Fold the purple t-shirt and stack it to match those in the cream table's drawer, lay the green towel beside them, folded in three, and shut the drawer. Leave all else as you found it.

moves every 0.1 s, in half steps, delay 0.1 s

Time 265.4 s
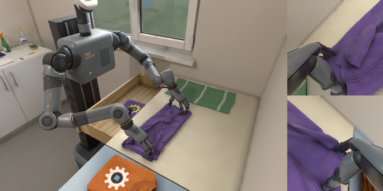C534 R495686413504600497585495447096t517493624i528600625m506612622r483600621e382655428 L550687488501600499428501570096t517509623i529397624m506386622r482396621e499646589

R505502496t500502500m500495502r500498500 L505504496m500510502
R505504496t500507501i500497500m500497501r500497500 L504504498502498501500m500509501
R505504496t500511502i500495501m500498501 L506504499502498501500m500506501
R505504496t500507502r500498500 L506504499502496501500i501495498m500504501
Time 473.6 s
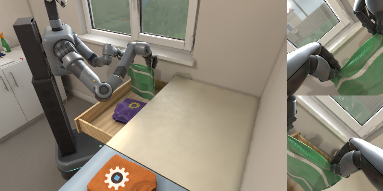C534 R509643552507599512549486586000t516537624i524551625m506552625r487547621e444637462 L474643573529592528435540436000t511461623i524449624m506443628r487452621e397654605

hold
hold
hold
hold
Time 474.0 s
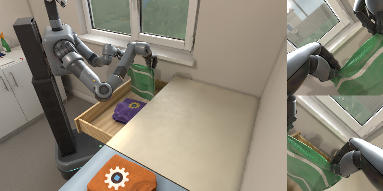C534 R509643552507599512549486586000t516537624i524551625m506552625r487547621e444637462 L474643573529592528435540436000t511461623i524449624m506443628r487452621e397654605

hold
hold
hold
hold
hold
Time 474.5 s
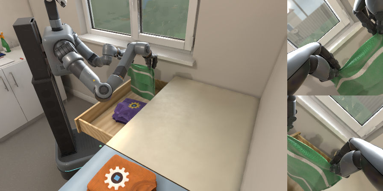C534 R509643552507599512549486586000t516537624i524551625m506552625r487547621e444637462 L474643573529592528435540436000t511461623i524449624m506443628r487452621e397654605

hold
hold
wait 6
R495502492502498501500 L494502494501502498500
R491504485 L490504486502504497500
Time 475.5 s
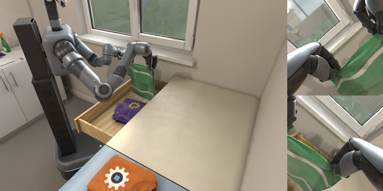C534 R509643552507599512549486586000t516537624i524551625m506552625r487547621e444637462 L474643573529592528435540436000t511461623i524449624m506443628r487452621e397654605

R487510483 L487510483
R490516486 L488516485501502498500
R498524499 L498524499500500500500
R509528513 L509528515499498502500
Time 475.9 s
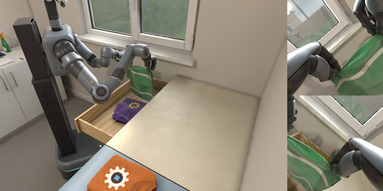C534 R507645548506599513548486587000t516537624i524551625m506552625r487547621e441638459 L472646570531591529434542437000t511461623i524449624m506443628r487452621e395655605

R517524525 L516524527498498503500
R520516532 L520516532499498502500
R520512536498500499500 L521510535499496502500
R521510535497500501500 L521508535
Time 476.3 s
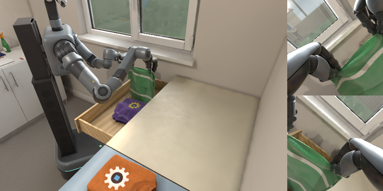C534 R510650553506599513548486587000t516537624i524551625m506552625r487547621e442639462 L475651574529591529435541436000t511461623i524449624m506443628r487452621e393656607

R521508535 L521510535499498502500
R521508535 L522510536
R521512535 L521512535498498499500
R520518532498500499500 L518516531497496501500
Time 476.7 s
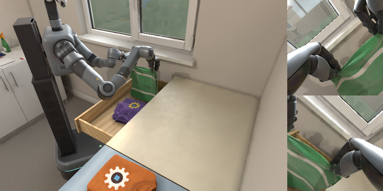C534 R514652561505599511548488587000t516537624i524551625m506552624r487547621e447639470 L480653582527592528436539434000t511461623i524449624m506443628r487452621e393656610

R518524528497500501500 L518524528
R516526524 L516528527499498502500
R514530526499500502500 L514530526499496502500
R514530526497500501500 L514528526
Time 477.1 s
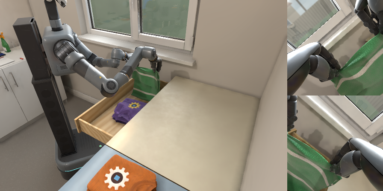C534 R518657567505599510548489587000t516537624i524551625m506552624r487547621e450639476 L484658588526593528437538432000t511461623i524449624m506443628r487452621e392656612

R516530524497502501500 L514528526497498501500
R516530524 L517530525496498502500e499498513
R514530526497500501500 L517530525
R514528526 L514528526499498502500
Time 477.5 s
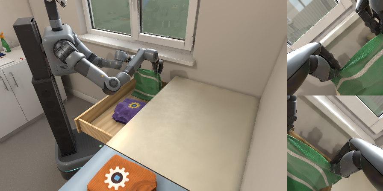C534 R521664573504600508549491587000t516537624i524551625m506552624r487547621e451639482 L487665594524593526438536430000t511461623i524449624m506443628r487452621e391656614

R514528526 L514528526499496502500
R516530524497500501500 L516528524497496501500
R514530526 L516530524497498501500
R516528524 L514530526499498502500
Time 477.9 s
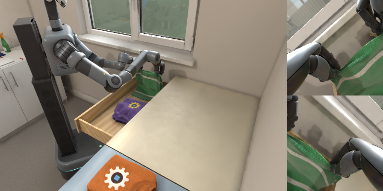C534 R525670578503600506548493587000t516537624i524551625m506552624r487547621e453638489 L491671600522594526439534428000t511461623i524449624m506443628r487452621e390656615

R514530526499502502500 L516528527499498502500
R514530526497502501500 L517528525497498501500e508490517
R516528527 L514530526496498502500e512484526
R514528526497500501500 L514528526496498502500e510488518
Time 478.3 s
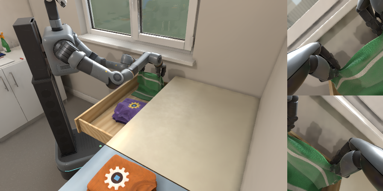C534 R528677584502600505549495587000t516537624i524551625m506552624r487547621e454637496 L494678605521595525440532427000t511461623i524449624m506443628r487452621e391655618

R514526523 L514526523499498502500e507494507
R513522517 L513522517499498502500
R508518514500500500500 L509516513
R505512510 L505510510498498499500
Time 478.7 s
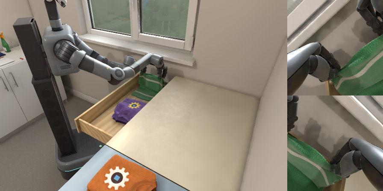C534 R531683589501600504549496587000t516537624i524551625m506552624r487547621e455635504 L497684610518595524441530425000t511461623i524449624m506443628r487452621e393653620

hold
L501502503500500500500
hold
hold
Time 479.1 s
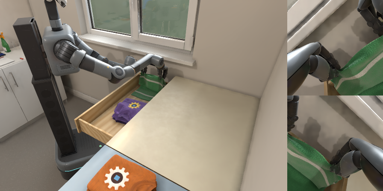C534 R532684591501600503549496587000t516537624i524551625m506552624r487547621e455635506 L498685612519595523441530425000t511461623i524449624m506443628r487452621e393653620

hold
hold
L498498499
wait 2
L500500500
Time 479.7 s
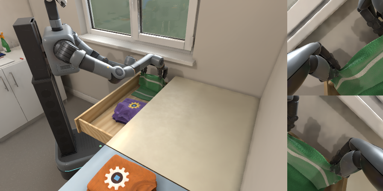C534 R532684590501600503549496587000t516537624i524551625m506552624r487547621e455635506 L498685612519595524441530425000t511461623i524449624m506443628r487452621e393653620

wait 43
R497502493 L497502493
R495504485497500501500 L492504486499500502500
R490508475 L487508475
R487512468497502501500 L484512469499498502500
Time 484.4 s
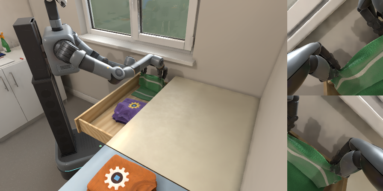C534 R532685589501600503549497587000t516537624i524551625m506552624r487547621e455635505 L497686610518596523441530425000t511461623i524449624m506443628r487452621e393654619

R486516465497502501500 L484516469497498501500
R487520468 L484520469
R486522474499502502500 L485522471499500502500
R487522473496502502500 L486522474
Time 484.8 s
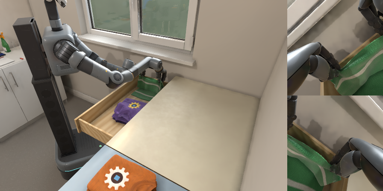C534 R529688582501600501550498586000t516537624i524551625m506552624r487547621e453639498 L494689603518596522442528424000t511461623i524449624m506443628r487452621e391655616

R485522471 L485522471499498502500
R485524471 L485524471
R485524471499502502500 L484524473497500501500
R484526473 L486524474497500501500
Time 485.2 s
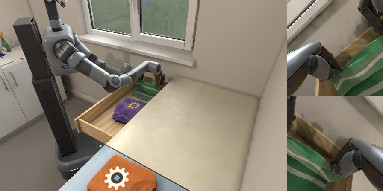C534 R526693576500600500551500586000t516537624i524551625m506552624r487547621e450642492 L491694597516596522442527423000t511461623i524449624m506443628r487452621e390657612

R484526476 L484526476
R484526476 L484526476499500502500e496502491
R484526476497500501500 L484526476e496502491
R484526476 L484526476499500502500e496504488
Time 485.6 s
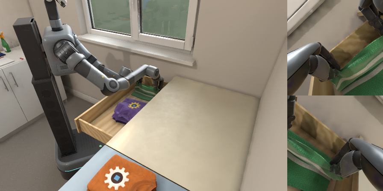C534 R522699570499600499552501585000t516537624i524551625m506552624r487547621e447645488 L488700592516597521442526423000t511461623i524449624m506443628r487452621e389658610

R484526476 L484526476
R484528476499500502500 L486528477499498502500
R486528477 L486528477
R488530478499502502500 L487528480
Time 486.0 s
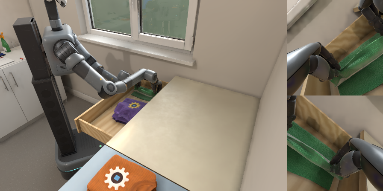C534 R519705565499600498552502585000t516537624i524551625m506552624r487547621e444648483 L485706586515597520442525422000t511461623i524449624m506443628r487452621e388659606

R487530480 L487530480497500501500
R486530481 L487532480
R487528483498500499500 L487528483
R491524485 L490524486
